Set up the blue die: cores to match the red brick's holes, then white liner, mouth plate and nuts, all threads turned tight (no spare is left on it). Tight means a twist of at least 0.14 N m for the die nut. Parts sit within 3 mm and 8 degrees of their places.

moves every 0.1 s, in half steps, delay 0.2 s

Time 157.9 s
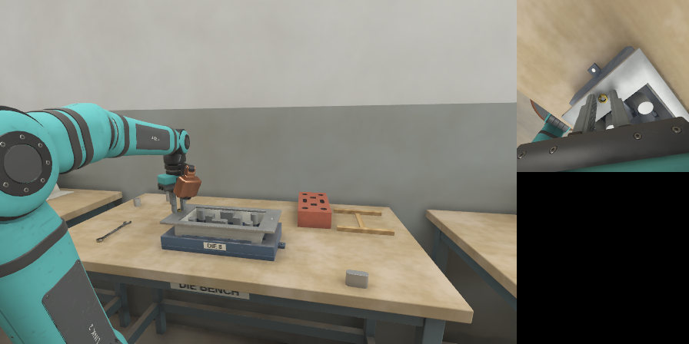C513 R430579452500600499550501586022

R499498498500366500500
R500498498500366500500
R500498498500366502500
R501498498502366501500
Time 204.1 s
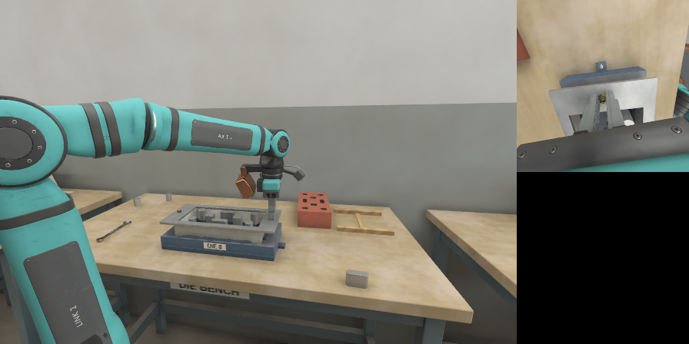C513 R509579435500600500486500401012

R498498500500614502500
R497498499501628502500
R497498499500632500500
R499498499500632500500
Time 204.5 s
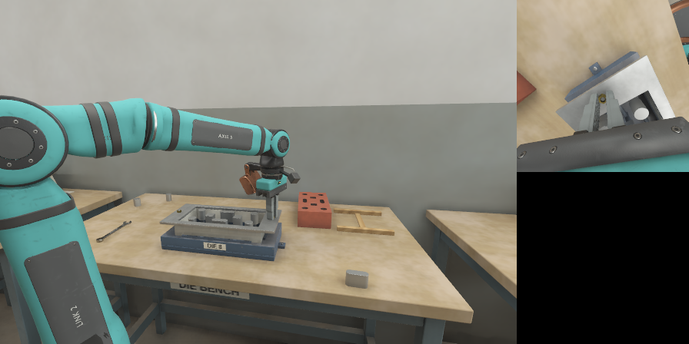C513 R509579435500600500431500428012

R498498499500632500500
R498498499500632500500
R498498500500632500500
R498498500500632500500
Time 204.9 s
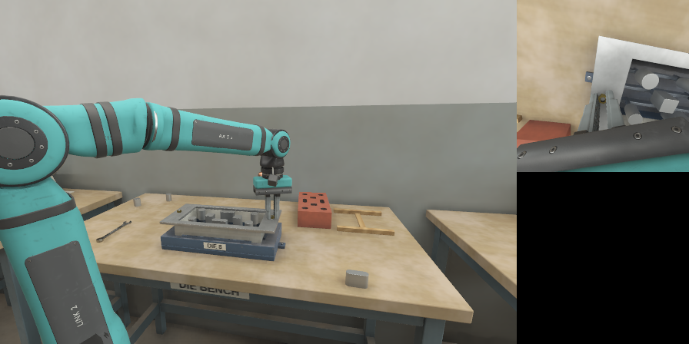C513 R509579435500600500400500501012

R498498500500632498500
R497498499499632498500
R497498500499632498500
R499498499500632500500
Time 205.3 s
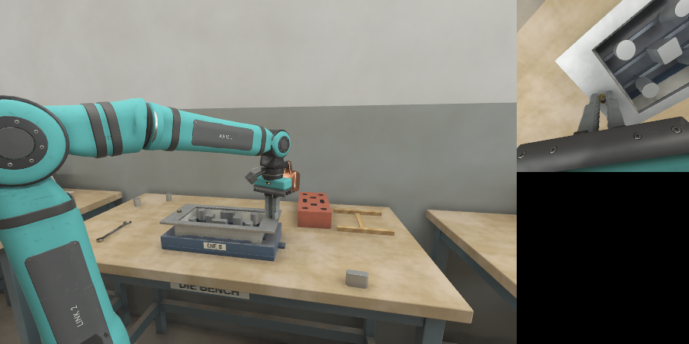C513 R509579435500600500440500580012

R498498499500632500500
R498498499500632500500
R498498500500632500500
R498498500500632500500
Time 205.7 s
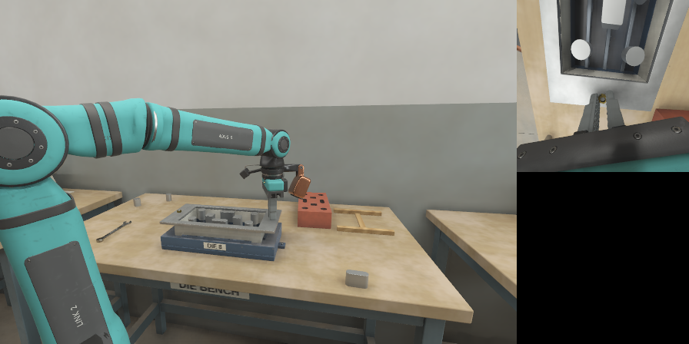C513 R509579435500600500517500598012

R498498501500632500500
R497498499500632500500
R497498500500632500500
R498498499500632500500
